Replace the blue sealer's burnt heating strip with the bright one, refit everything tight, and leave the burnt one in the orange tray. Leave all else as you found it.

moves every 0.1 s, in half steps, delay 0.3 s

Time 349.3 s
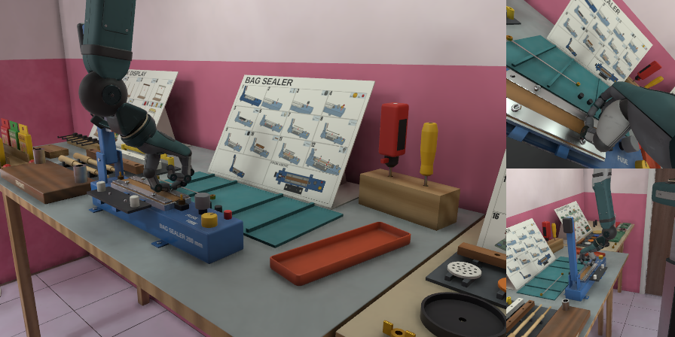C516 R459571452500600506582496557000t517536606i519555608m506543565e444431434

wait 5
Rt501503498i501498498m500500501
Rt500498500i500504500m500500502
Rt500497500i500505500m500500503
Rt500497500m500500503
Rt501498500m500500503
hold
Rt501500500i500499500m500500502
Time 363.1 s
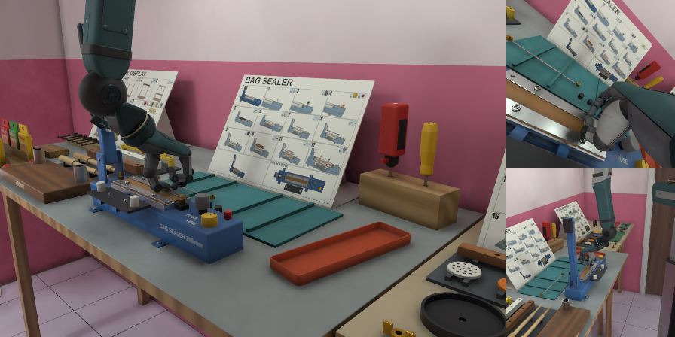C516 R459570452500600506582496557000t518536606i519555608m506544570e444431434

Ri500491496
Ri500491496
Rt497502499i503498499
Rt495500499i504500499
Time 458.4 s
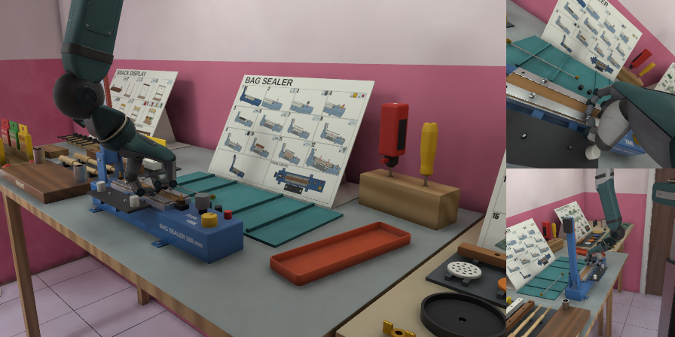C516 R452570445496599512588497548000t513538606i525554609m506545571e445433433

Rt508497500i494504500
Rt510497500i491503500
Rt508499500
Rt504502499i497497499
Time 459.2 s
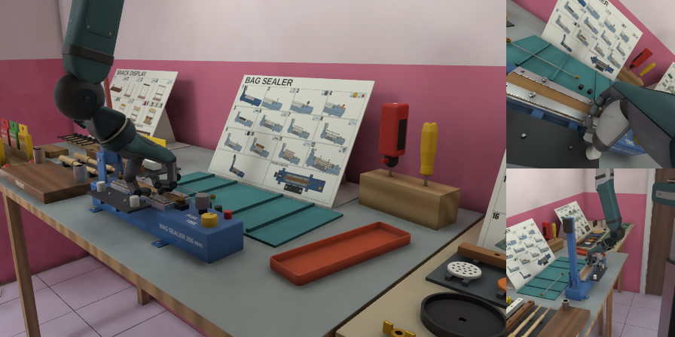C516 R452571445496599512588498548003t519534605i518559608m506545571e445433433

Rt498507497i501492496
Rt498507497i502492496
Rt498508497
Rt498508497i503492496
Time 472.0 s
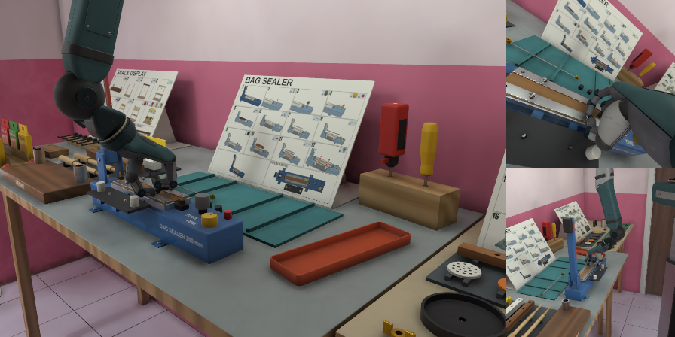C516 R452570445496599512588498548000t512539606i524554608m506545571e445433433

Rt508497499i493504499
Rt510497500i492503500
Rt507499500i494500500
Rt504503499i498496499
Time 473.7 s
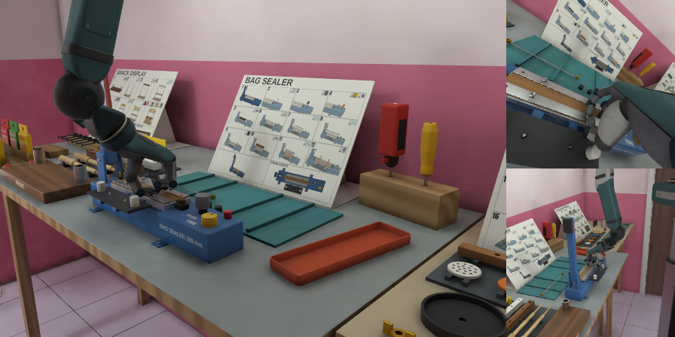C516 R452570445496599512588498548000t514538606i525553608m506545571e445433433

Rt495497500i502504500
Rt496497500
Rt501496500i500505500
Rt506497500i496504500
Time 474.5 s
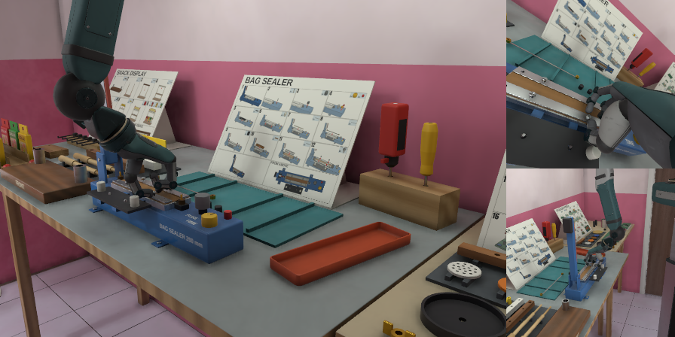C516 R452571445496599512588498548002t513535605i525558607m506545571e445433433

Rt505498501i494503501m500499503
Ri495503500
Rt501505500i498495500
hold
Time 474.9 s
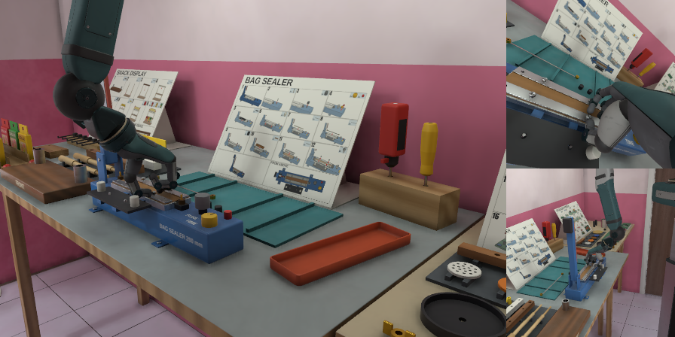C516 R452571445496599512588498548004t515533606i521560608m506544573e445433433

hold
Rt500497500i501495500
Rt500498499i500498499
Rt501501498i501497498m500500498
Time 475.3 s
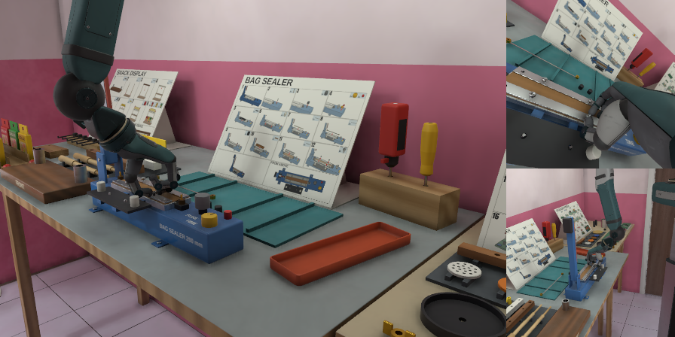C516 R452571445496599512588498548000t517536607i518557608m506543574e445433433

Rt501505497i501496496m500500497
Ri501496497m500500497
Rt501505499i501495498m500500497
Rm500500497
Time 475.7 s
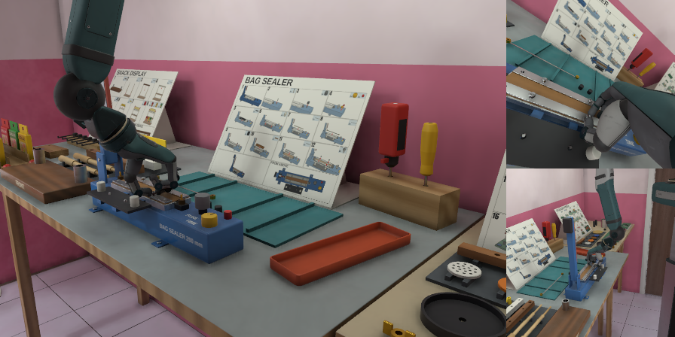C516 R452571445496599512588498548000t518536605i519555607m506544572e445433433

Rm500500497
Rm500500497
Rt500504498m500500497
hold
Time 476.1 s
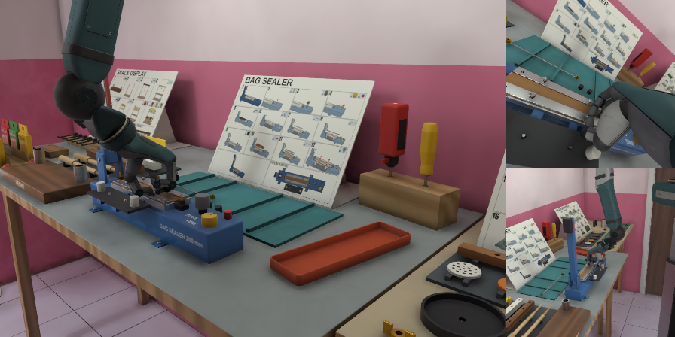C516 R452571445496599512588498548000t518537606i519555607m506544569e445433433

Rm500500497
hold
hold
Rm500501498
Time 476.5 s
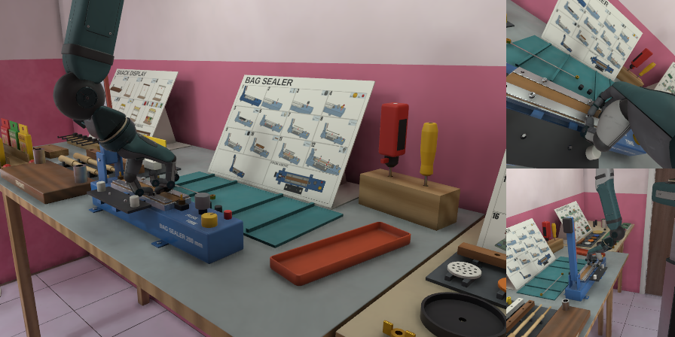C516 R452571445496599512588498548000t517537605i519555608m506544566e445433433

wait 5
Rt500502498i500498498m500500501
Rt500498500i501504500m500500502
Rt500497500i500505500m500500503
Rt501497500m500500503
Ri499502500
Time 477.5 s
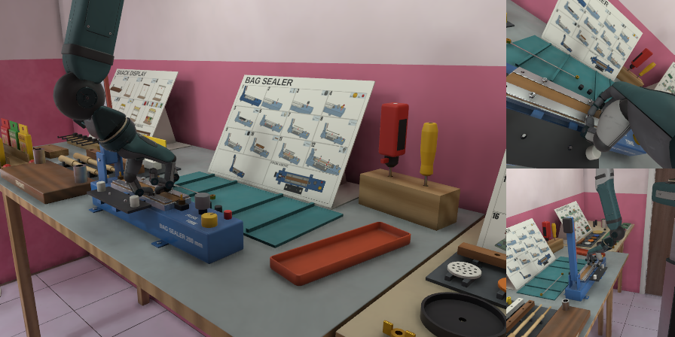C516 R452571445496599512588498548000t517536605i519556607m506545564e445433433

Rt502499500m500500502
Rt502500500i499499500
Rt501503499i500496499m500500502
Rt500507498i501492498
Rt500509498i501490498
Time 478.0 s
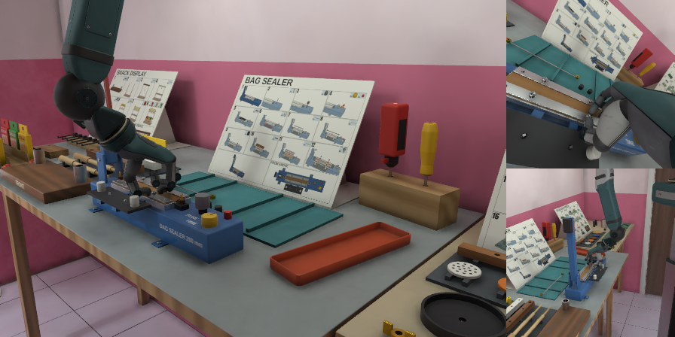C516 R452571445496599512588498548003t518534605i519560607m506545567e445433433

Rt498507498i501492497
Ri501492497m500500501
Rt499507497
Rt499508497i502492496
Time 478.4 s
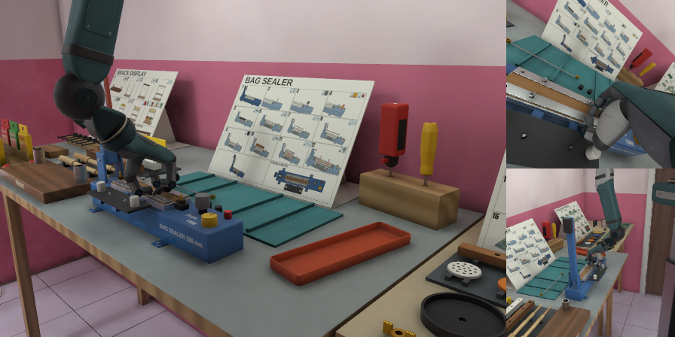C516 R452571445496599512588498548000t519537605i519556608m506545568e445433433

Rt499508497
Rt498509497
Ri502492496
Rt499509497
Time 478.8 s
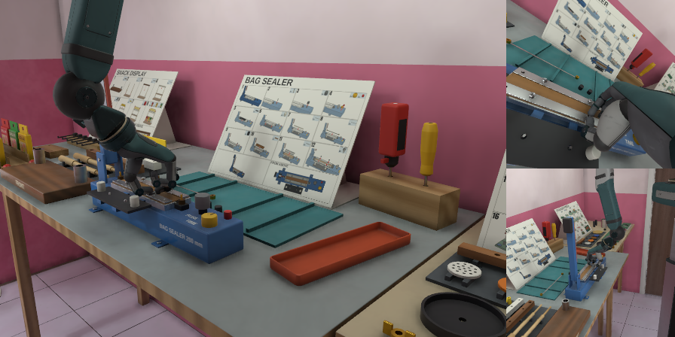C516 R452570445496599512588498548000t517537605i519555608m506544569e445433433

Ri501491496
Rt496501500i502498499
Rt495499500i503501499
Rt495497501i502503500
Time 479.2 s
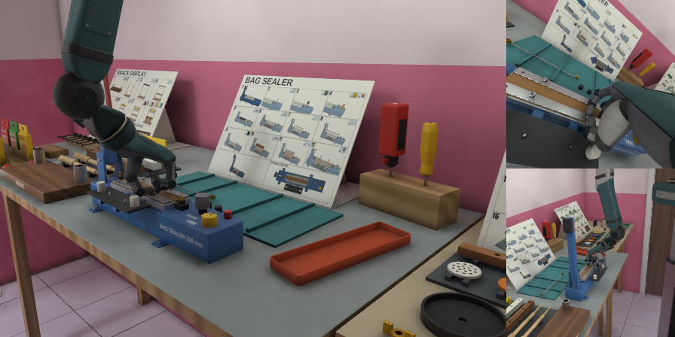C516 R452570445496599512588498548000t514539605i524554608m506545569e445433433

Rt499496501i500504500
Rt504495501i496505500
Rt509496500i493504500
Rt509498500i492503500
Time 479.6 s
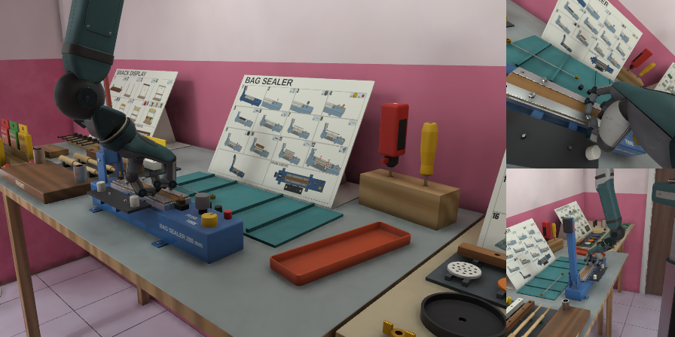C516 R452571445496599512588498548000t509538605i527555607m506545569e445433433

Rt506500499i495499500
Rt502505498i498494498
Rt501508497i501490497
Rt499508498i502490497
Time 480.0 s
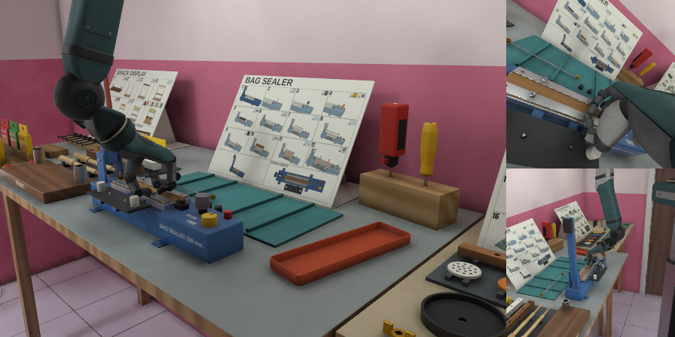C516 R452571445496599512588498548003t518534605i519560608m506545569e445433433

hold
hold
Rt498508497
hold
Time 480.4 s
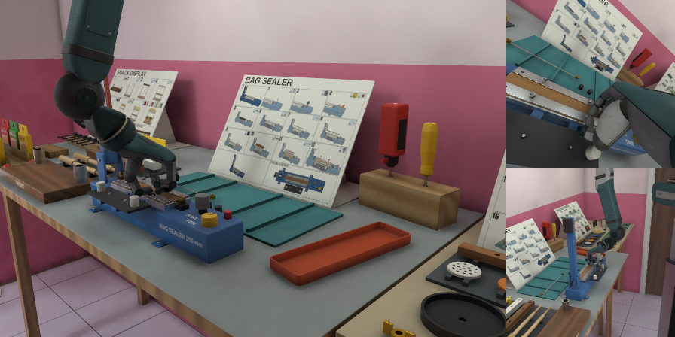C516 R452570445496599512588497548000t518536605i519555608m506545569e445433433

Rt499509497i502492496
Rt499509497i502492496
hold
Rt500509497i499492496
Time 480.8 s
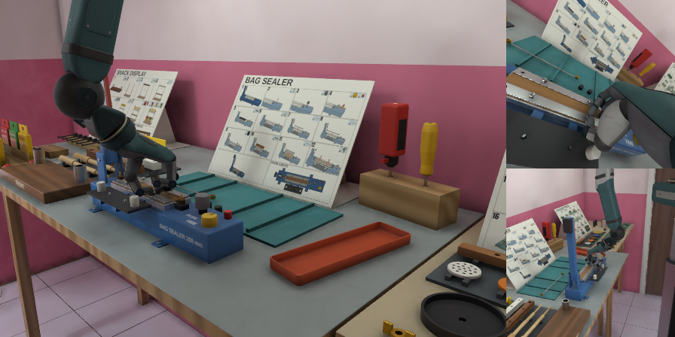C516 R452570445496599512588498548000t515537605i520555608m506545569e445433433

Rt498501500i501498499
Rt496499500i503500500
Rt495498500i503502500
Rt497497500i502503499
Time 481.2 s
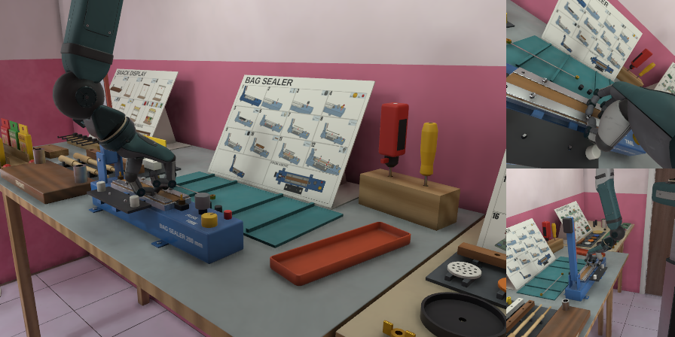C516 R452570445496599512588498548000t513539605i524554608m506545569e445433433

Rt502497500i498504500
Rt508497500i494504500
Rt510497500i492504500
Rt508499500i494501500
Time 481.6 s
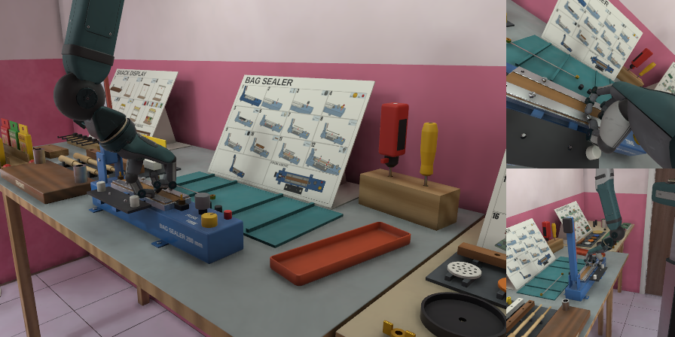C516 R452571445496599512588498548000t509537605i527556607m506545569e445433433

Rt503502499i497496499
Rt501507498i500491498
Rt500509497i501490497
Rt499507498
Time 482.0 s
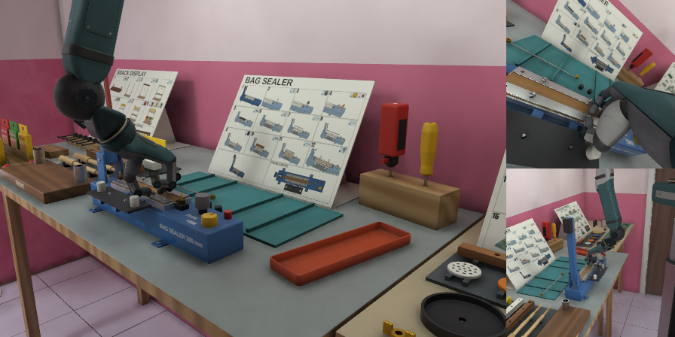C516 R452571445496599512588498548002t519534605i519559608m506545569e445433433

hold
Rt499507497
hold
Rt499507497
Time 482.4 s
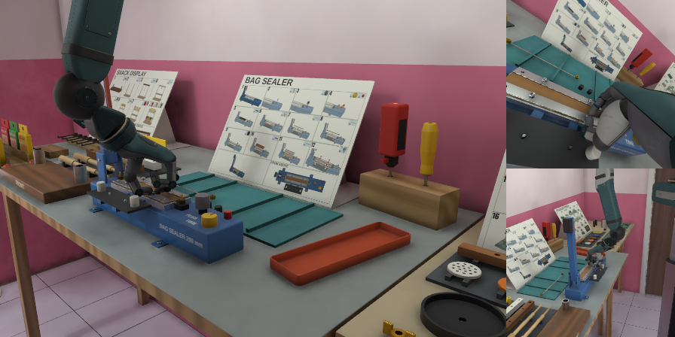C516 R452570445496599512588498548000t518537605i519555608m506545569e445433433

Ri502493496
hold
hold
hold
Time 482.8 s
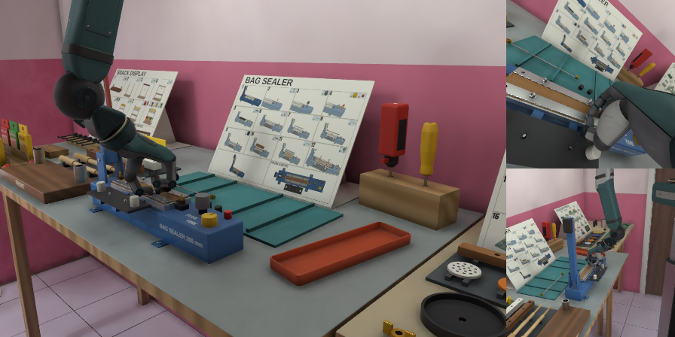C516 R452570445496599512588498548000t517537606i519555608m506545569e445433433

Rt499499500i501501500
Rt498498500i502504500
Rt498497500
Rt500497500i500503500
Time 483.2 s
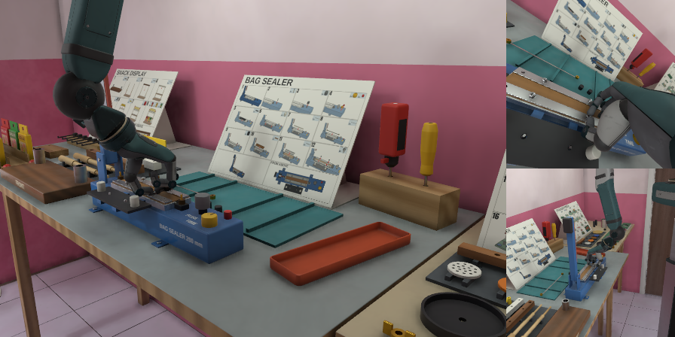C516 R452570445496599512588498548000t516537605i520555608m506545569e445433433

Rt503498500i498502500
Rt504499500i496501500
Ri497500500
Rt502502499i499497499
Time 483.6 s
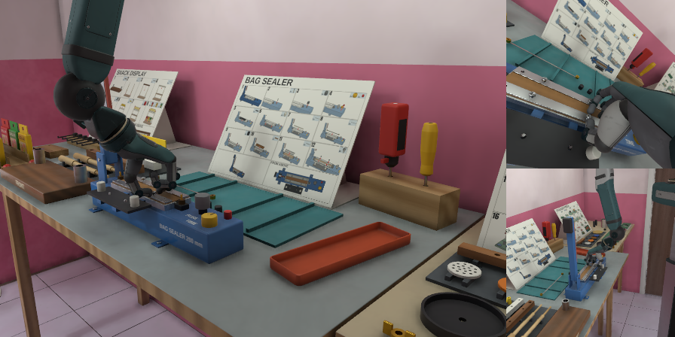C516 R452571445496599512588498548002t515534605i522559608m506545569e445433433

Rt501506498i501493498
Rt500509497i501490497
Rt499508498i501491497
hold
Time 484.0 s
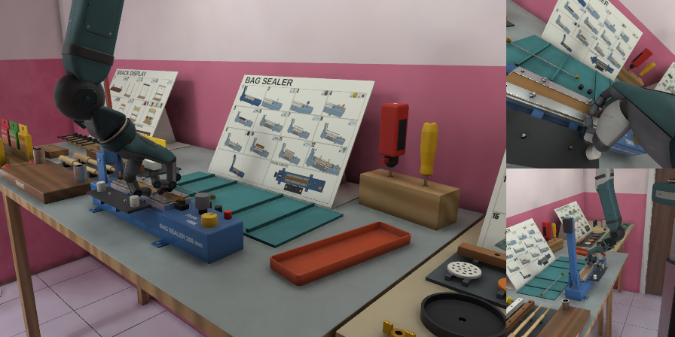C516 R452571445496599512588498548000t519536605i519557607m506545569e445433433

hold
hold
hold
Rt499507497
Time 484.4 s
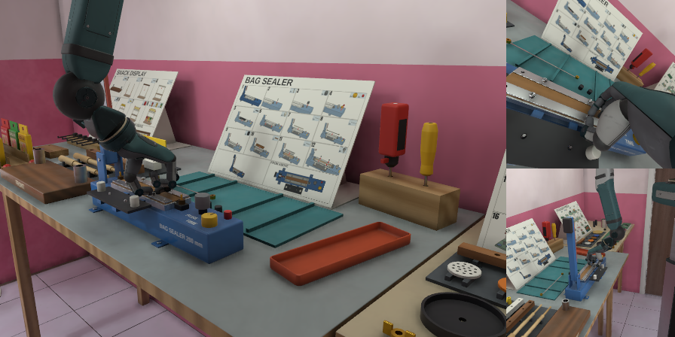C516 R452570445496599512588498548000t518537605i519555608m506545569e445433433

hold
hold
hold
Rt500499500i500500499
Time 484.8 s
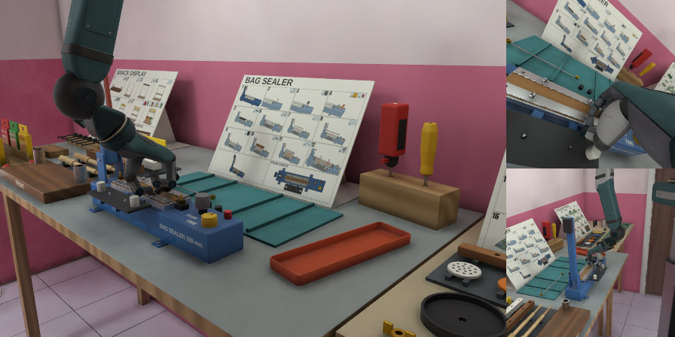C516 R452570445496599512588498548000t518537605i519556608m506545569e445433433

Rt501497500i501503500
Ri501504500
Rt501497500
Ri500502500
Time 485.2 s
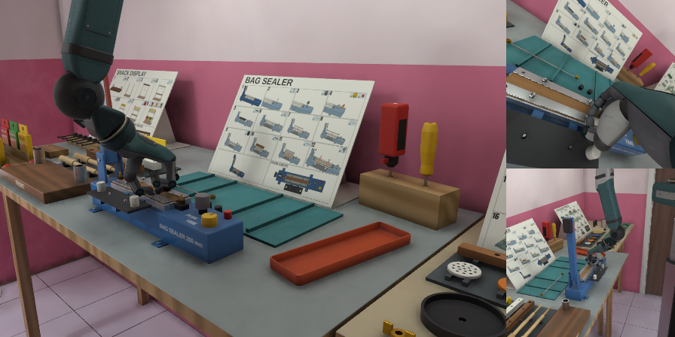C516 R452570445496599512588498548000t517537605i519556608m506545569e445433433

Rt501499500i498501500
hold
Rt501501500i499498499
Rt501504499i501494498
Rt501508498i502491497
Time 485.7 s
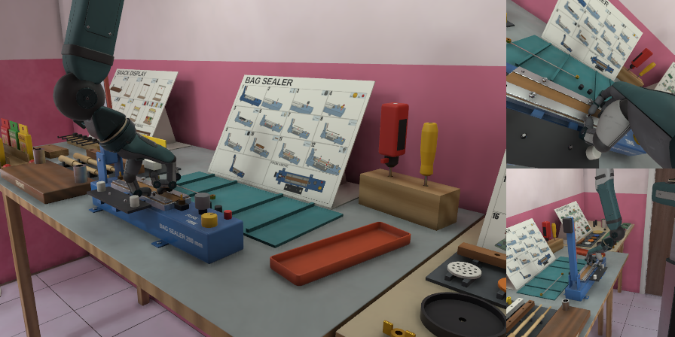C516 R452571445496599512588498548003t518534605i519560608m506545569e445433433

Rt500509497i501490497
Rt498507498
Ri501492497
Rt499507497
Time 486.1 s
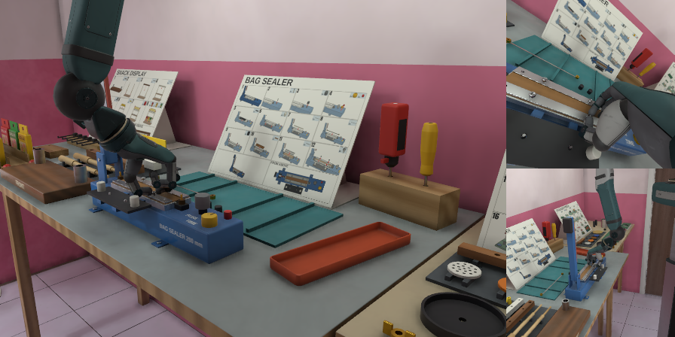C516 R452571445496599512588498548000t519536605i519556607m506545569e445433433

hold
hold
hold
hold
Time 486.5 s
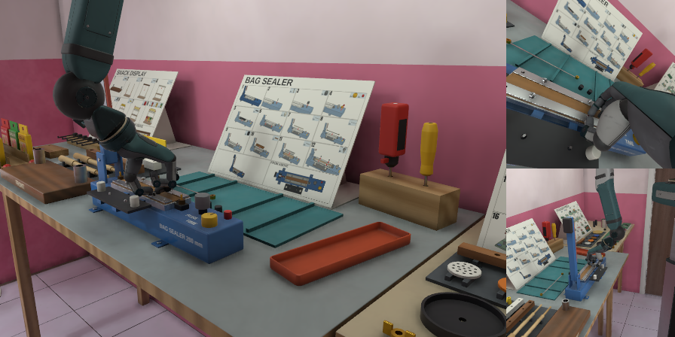C516 R452570445496599512588498548000t518537606i519555608m506545569e445433433

hold
hold
Rt501504498i501496498
Rt501499499i500501499
Rt501497500i500505500
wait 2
Rt499499500i501501500
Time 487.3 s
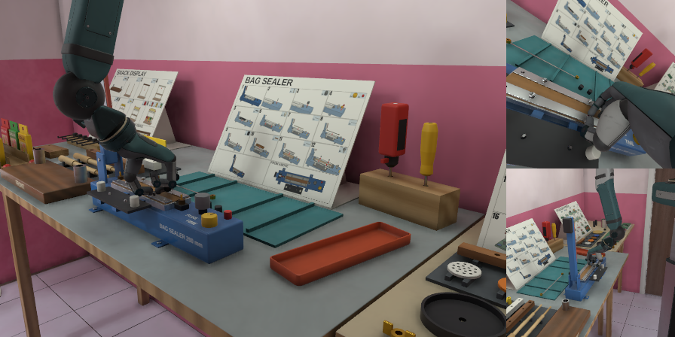C516 R452570445496599512588498548000t518536605i519556608m506545569e445433433

hold
Rt500500501i499500500
Rt500499501i499501500m500499503
Rm500499505
Rm500499504
R495492504500498500500t499494501i499505500m500500502
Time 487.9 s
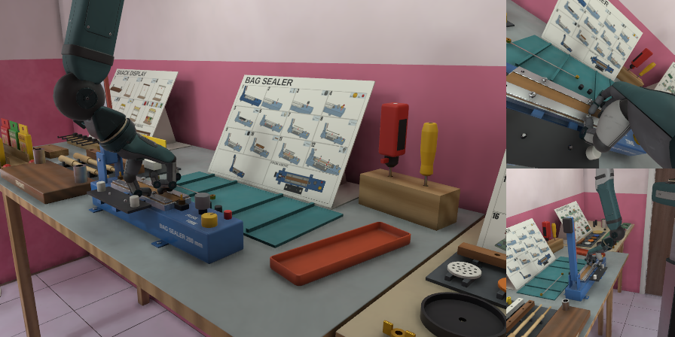C516 R452571445496599512588498548003t518534605i519560608m506545569e445433433

R486476513498494501500m500500501
R475472527496486500500
R462482542494478501500t500498500
R451494552494474501500
